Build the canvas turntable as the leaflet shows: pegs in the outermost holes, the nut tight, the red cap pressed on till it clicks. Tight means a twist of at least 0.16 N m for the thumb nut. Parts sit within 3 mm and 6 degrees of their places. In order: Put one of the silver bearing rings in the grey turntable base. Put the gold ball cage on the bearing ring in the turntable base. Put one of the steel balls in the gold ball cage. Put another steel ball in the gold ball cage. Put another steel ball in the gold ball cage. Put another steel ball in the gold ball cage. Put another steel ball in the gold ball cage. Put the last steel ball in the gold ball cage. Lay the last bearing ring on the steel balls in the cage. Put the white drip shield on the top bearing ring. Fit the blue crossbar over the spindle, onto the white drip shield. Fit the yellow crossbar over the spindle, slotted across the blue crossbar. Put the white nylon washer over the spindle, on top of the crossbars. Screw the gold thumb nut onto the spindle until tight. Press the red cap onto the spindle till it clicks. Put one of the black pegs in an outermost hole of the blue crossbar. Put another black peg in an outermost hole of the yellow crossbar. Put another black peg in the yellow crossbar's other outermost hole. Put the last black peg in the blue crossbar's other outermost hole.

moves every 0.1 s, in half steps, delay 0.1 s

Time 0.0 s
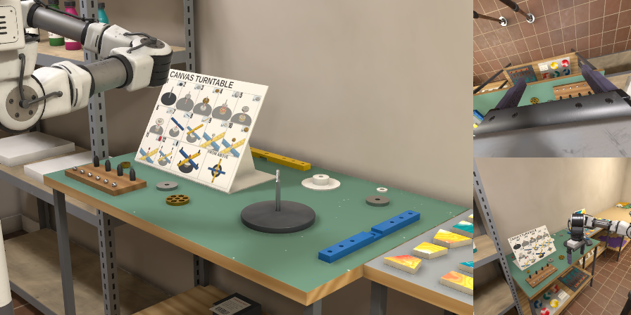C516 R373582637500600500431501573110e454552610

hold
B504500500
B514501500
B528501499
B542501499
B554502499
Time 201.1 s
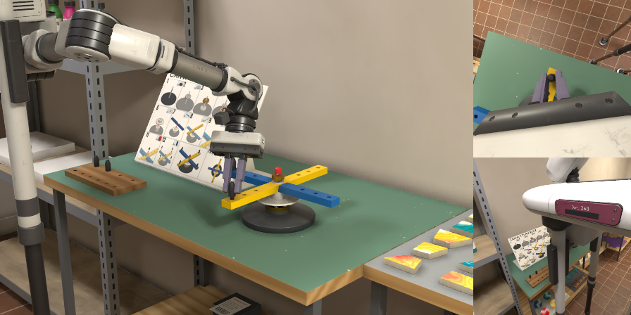C516 R496622596486587452404500527015e430536586

hold
hold
R500500500500500500514
hold
hold
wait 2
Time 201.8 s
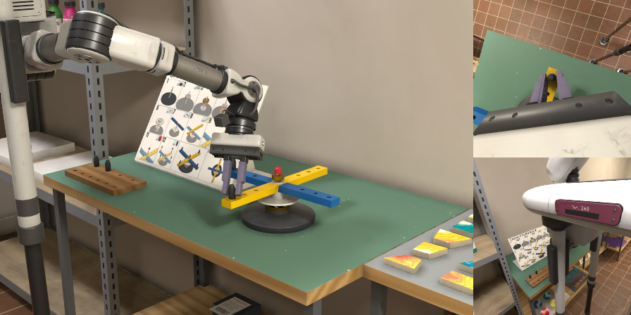C516 R496622596486587452404500527029e430536586

hold
hold
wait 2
R500474500
R497452503500500500503e490464505
R485452519e489464503
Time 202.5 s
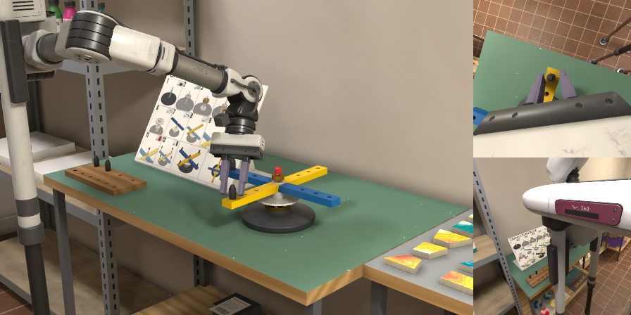C516 R496619596486587452404500527029e429533587

R470474540500502500500e490476502
R447494568500504500500e494488500
R430504590500504500500e499488504
R418510606500504500500e506490508
R414512611500506503500e516498512
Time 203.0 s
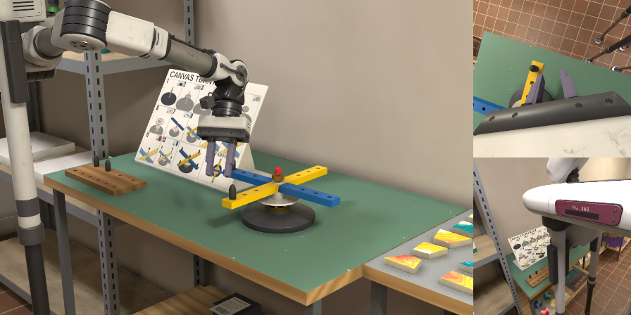C516 R484615610486587452404501529032e428528587

R414512611500506503500e525502517
R414512611501506501500e531506522
R414514611501506501500e540510530
R412514612501508501500e547518534
R414516611e556520545
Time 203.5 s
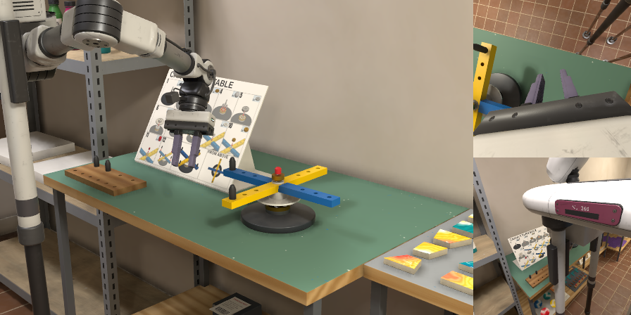C516 R463618637484586453406500533032e436529594

R415516612501506501500e562524553
R414518611501506501500e569530570
R414518611500506503500e572536578
R414518611500506503500e573540590
R415518612501506501500e571542604
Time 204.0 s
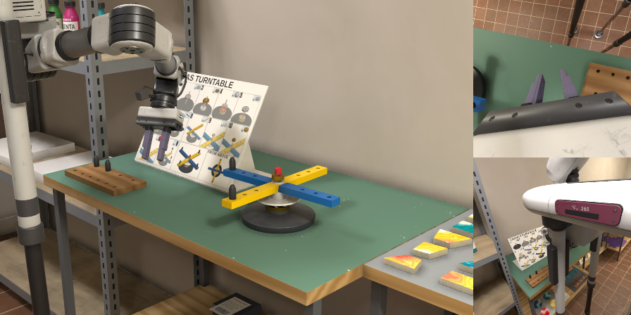C516 R444621662482586453407500537032e449535607

R414520611501506501500e564544617
R414522611501506501500
R415522609500506500500
R416520608500506500500
R425518599501506501500e522542628
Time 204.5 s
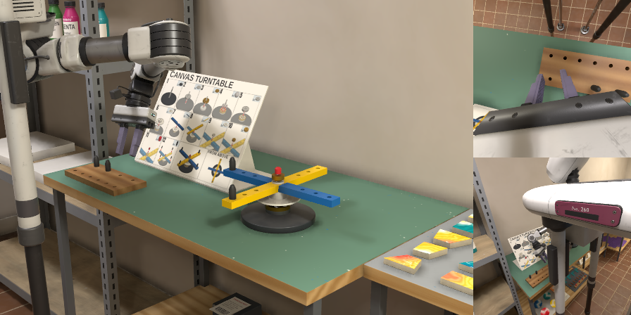C516 R422626689480586454409500541032e464546636

R435516584e511532607
R455514559501504501500e504520576
R474512535e500516548
R489506515
hold
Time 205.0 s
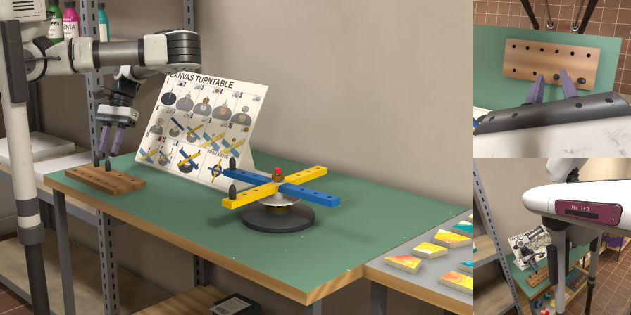C516 R408630707478586454410500544032e467554661

R500500500
hold
hold
R500518497
R498536496501498499500
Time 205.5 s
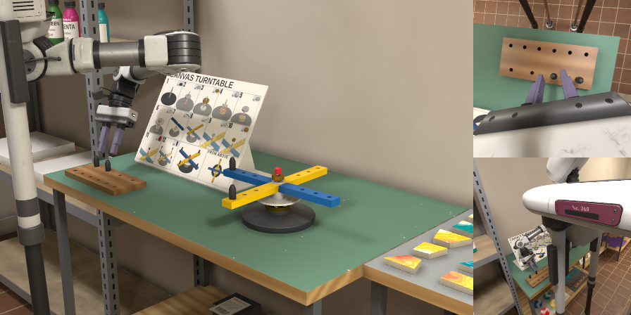C516 R408631707478586455410500544032e467554661

R498546496
R499544499
R500536500
R500524500
R500512500
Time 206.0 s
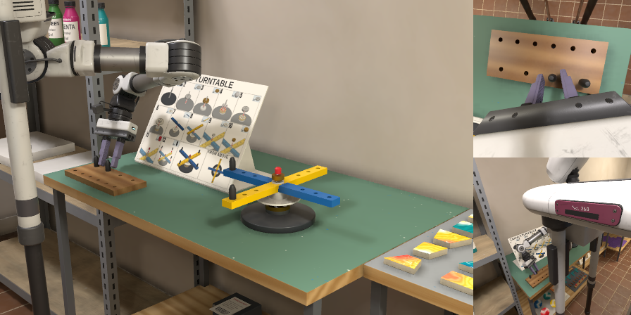C516 R407641707478587455410500544032e467560662

hold
hold
R500500500500500500475
hold
hold
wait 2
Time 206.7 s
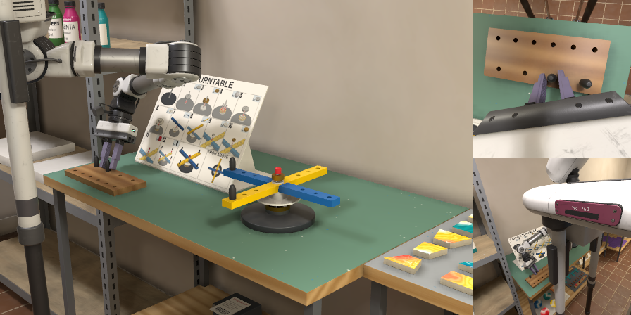C516 R407641707478587455410500544015e467560662

hold
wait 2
R501474499
R507450495
R530440481500496500500
R558450463499494501500e498450439
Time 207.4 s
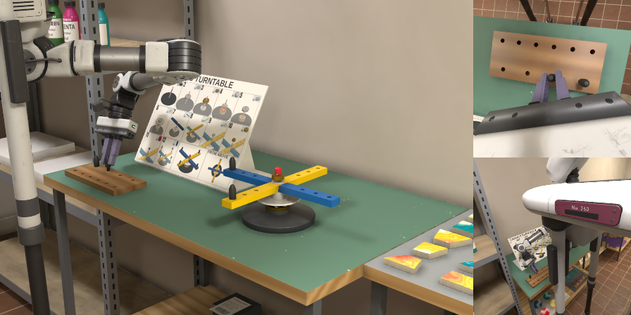C516 R408635706479587455410500543014e467556659

R586456446499490501500
R604460435500488500500
R611460430499488499500
R612460429499488499500e472448405
R612460429499488499500e467446414
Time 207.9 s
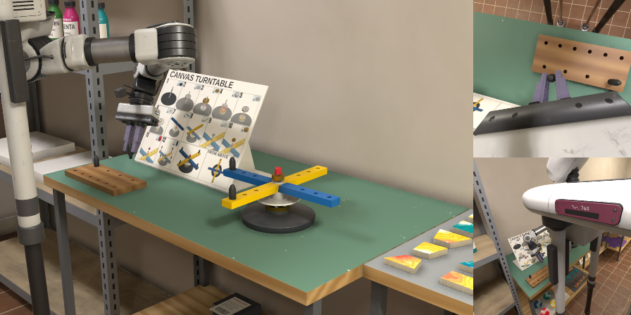C516 R431624692482587453406499535014e464543634

R614462427500486497500
R612460429500486497500
R612460429499486499500
R612460429499488499500e466468448
R612462429499488499500e470468459
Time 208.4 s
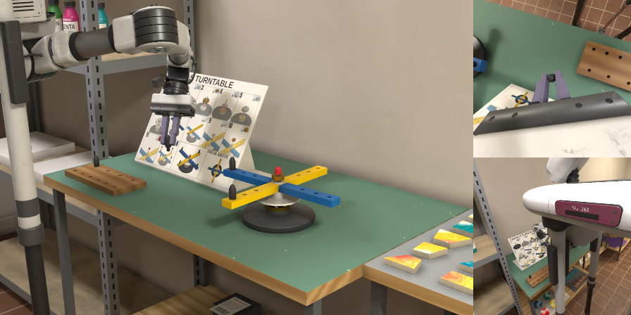C516 R459614674487587452403500525014e455534616

R612460429499488499500e473472467
R614462430500486500500e476480470
R617464436500484497500e483486482
R620468441500484497500e493490493
R626476452499482499500e506498511
